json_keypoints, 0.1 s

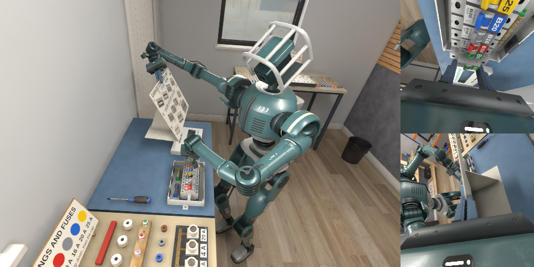R 383 -478 381, 8 76 -65, 72 -49 -49, 3. L 357 -119 93, -26 -43 -86, 86 -51 0, 44. Base. Camera 778 611 847, -43 -69 -58, -87 49 6
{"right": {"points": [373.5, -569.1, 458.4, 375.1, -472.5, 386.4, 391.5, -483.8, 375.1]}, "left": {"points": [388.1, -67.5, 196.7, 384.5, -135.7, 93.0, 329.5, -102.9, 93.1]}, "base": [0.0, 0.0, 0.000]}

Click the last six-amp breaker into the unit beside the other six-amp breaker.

{"right": {"points": [373.5, -569.3, 458.9, 374.0, -471.8, 387.7, 392.0, -484.2, 375.3]}, "left": {"points": [388.4, -67.0, 193.4, 380.6, -132.7, 89.7, 334.2, -105.0, 89.7]}, "base": [0.0, -0.1, 0.000]}
